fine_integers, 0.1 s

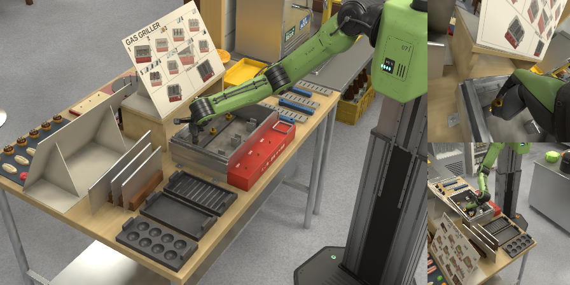R 376 -556 899, -2 -3 -100, -55 -83 4, 9, tips 15 30 124, 15 64 125, 7 45 63, -10 43 56. Base. Camera 1318 616 2008, -53 -60 -60, -75 66 0
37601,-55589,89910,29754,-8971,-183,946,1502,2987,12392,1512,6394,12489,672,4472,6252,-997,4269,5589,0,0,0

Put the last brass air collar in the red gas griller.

37676,-55542,89489,29763,-8904,-105,0,1602,4987,11692,1822,4501,11802,671,4475,6245,-995,4273,5582,1,0,-1
